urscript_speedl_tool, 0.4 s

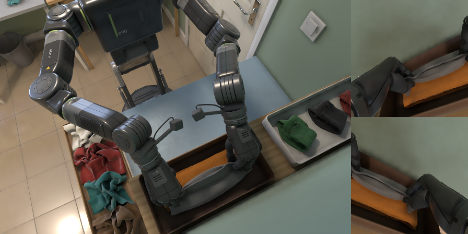R -7 634 47, 28 94 -17, 37 -27 -89, 2, tips 19 34 126, 23 52 126, 2 51 126, -11 45 120, -28 49 109. L 149 633 122, -4 94 -33, -46 28 84, 5, tips 14 -33 125, 20 -53 126, 4 -52 126, -12 -46 121, -27 -49 109. Base. Camera 1043, -3 92 40, 100 3 0

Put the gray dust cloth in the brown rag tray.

speedl(in_tool([-0.003, -0.021, 0.006, 0.12, -0.04, -0.01]), a=5) # right
rq_move(255) # right
set_thumb([0.000, 0.000, 0.000]) # right
set_index([0.000, 0.000, 0.000]) # right
set_middle([0.000, 0.000, 0.000]) # right
set_ring([0.000, 0.000, 0.000]) # right
set_little([0.000, 0.000, 0.000]) # right
speedl(in_tool([-0.003, 0.023, 0.009, -0.14, -0.03, 0.00]), a=5) # left
rq_move(255) # left
set_thumb([0.000, 0.000, 0.000]) # left
set_index([0.000, 0.000, 0.000]) # left
set_middle([0.000, 0.000, 0.000]) # left
set_ring([0.000, 0.000, 0.000]) # left
set_little([0.000, 0.000, 0.000]) # left
set_base([0.000, 0.000, 0.000])
